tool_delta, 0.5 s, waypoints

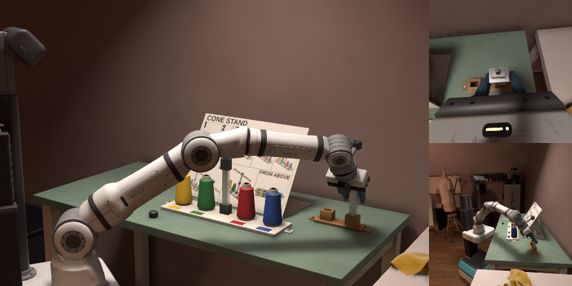R 416 560 1698, 36 76 53, 83 0 -56, 41. Base. Camera 655, 0 23 97, 100 -1 0

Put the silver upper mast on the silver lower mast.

R500500500500500500460 B500500500
